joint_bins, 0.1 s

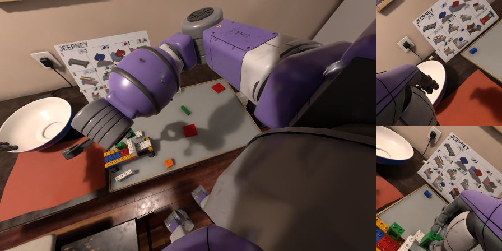R joints 101 23 -99 127 40 -101 113, 405 -9 199, 1 0 -100, 98 -18 1, 11, tips 15 34 124, 24 60 125, 7 59 125, -10 42 56. L joints 97 73 -84 101 85 -46 -2, 515 309 222, 0 0 -100, -87 50 0, 96, tips 15 12 123, 21 -106 124, 4 -106 125, -13 -107 122. Torso joints 466. Base. Head -41 61. Camera 119 -43 586, 37 -32 -87, -66 -75 0

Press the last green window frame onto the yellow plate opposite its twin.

122 114 125 115 125 125 134 0 128 128 128 128 128 128 128 128 128 128 128 128 128 128 128 128 128 128 128 255 128 128 128 128 128 128 128 128 128 128 128 128 128 128 128 128 128 128
